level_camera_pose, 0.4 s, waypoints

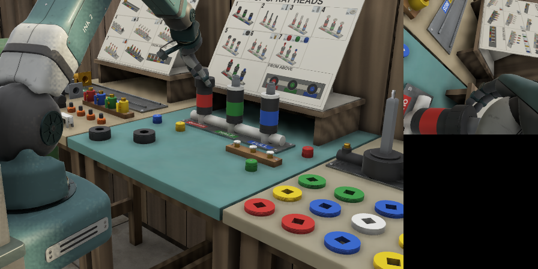R 8 282 1332, 50 86 13, -24 0 97, 64, tips 15 7 124, 24 86 125, 6 86 125. Base. Camera 413, 0 32 95, 100 -1 0
R502570583550586513476500597064t500500500i500500500m500500500 B500500500

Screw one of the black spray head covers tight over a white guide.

R502570583550586513475500597053t500505500i500494500m500495500
